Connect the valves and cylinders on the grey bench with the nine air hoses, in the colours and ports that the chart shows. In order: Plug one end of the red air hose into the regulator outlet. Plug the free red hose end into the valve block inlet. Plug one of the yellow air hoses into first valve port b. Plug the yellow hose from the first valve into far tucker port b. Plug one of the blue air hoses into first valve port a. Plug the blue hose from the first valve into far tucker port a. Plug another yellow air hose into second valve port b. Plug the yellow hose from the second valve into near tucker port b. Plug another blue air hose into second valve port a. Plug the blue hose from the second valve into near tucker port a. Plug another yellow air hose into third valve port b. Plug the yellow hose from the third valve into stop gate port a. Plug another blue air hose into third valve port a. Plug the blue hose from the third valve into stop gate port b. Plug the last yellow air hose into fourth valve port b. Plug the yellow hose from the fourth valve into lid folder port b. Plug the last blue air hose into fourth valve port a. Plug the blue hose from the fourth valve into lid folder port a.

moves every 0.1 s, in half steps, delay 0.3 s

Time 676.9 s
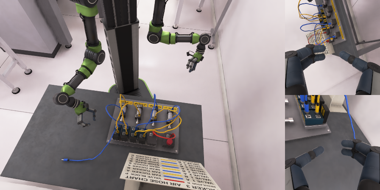C559 R422743341549562439459454421038t500473629i512527630m488527630e427692436 L588722435448538424540590517031t500524629i512476630m488476630e527693494

R401528488531476562500t500502500
R407520490534474559500i500498500m500498500
R418512489535474555500t500502500i500499500
R428506490533474548500t500500501i500500501m500500501
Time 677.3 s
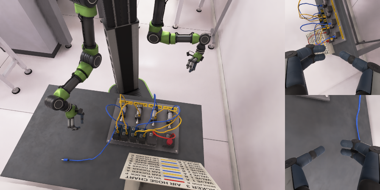C559 R403750338527583452484454413034t500475629i512525630m488525630e422690426 L588722435448538424540590517031t500524629i512476630m488476630e527693494

R452502491525482535500i500499500m500499500
R474500496t500499500
Ri500499500
hold
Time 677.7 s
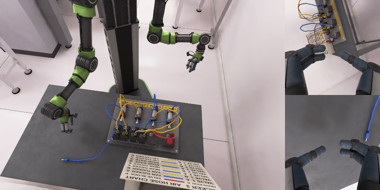C559 R389753337506595470509470405031t500476630i512524631m488524631e420686415 L588722435448538424540590517031t500524629i512476630m488476630e527693494

hold
hold
B503499500
B512497500
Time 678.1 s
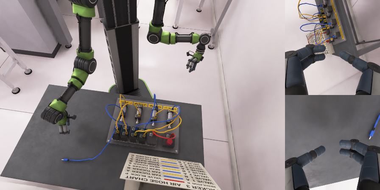C559 R387753336502597474513474404031t500475629i512523630m488523630e420686414 L588722435448538424540590517031t500524629i512476630m488476630e527693494

B524493500
B536489500
B546486500
B553484500
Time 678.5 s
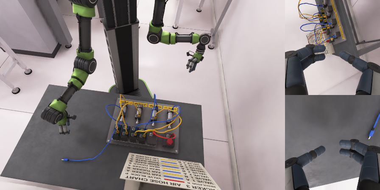C559 R388752334502597474513474404031t500475629i512523631m488523630e420686409 L589722433448537423540590516031t500524629i512476630m488476630e528693489

B556484500
B554484500
B549486500
B541488500
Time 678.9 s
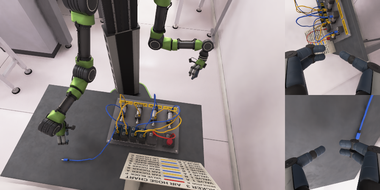C559 R390753313502597474513474404031t500475629i512523631m488523630e423686388 L591722412448538424540590517031t500524629i512476630m488476630e530693468

B530491500
B517495500
hold
hold
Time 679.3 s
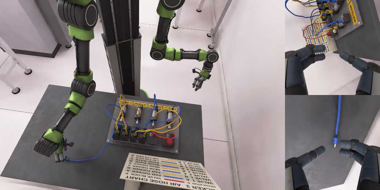C559 R392753293502597475513475404031t500475629i512523631m488523630e425686370 L593722392448538424540590517031t500524629i512476630m488476630e532693450

hold
hold
hold
hold
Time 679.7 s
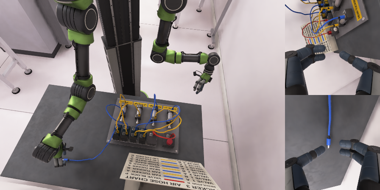C559 R392753292502597474513474404031t500475629i512523631m488523630e425686369 L594722390448538424540590517031t500524629i512476630m488476630e532693448

R500500500
hold
hold
hold
